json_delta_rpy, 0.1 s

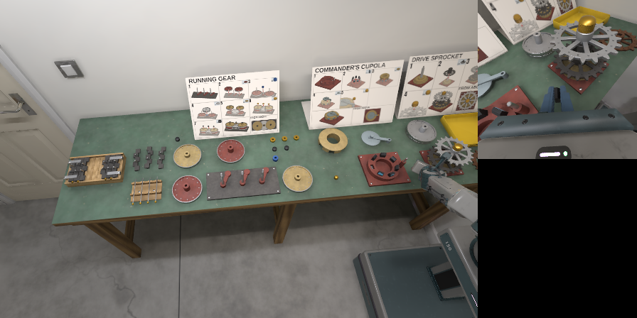R 164 -385 67, -50 -60 -63, -77 64 0, 11. Base. Camera 988 168 1127, -2 -53 -84, -100 9 -3

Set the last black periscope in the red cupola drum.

{"arm": {"position": {"x": 12.2, "y": -2.8, "z": 16.8}, "rotation": {"roll": -0.3, "pitch": 0.3, "yaw": 2.4}, "grip": 0.00}}
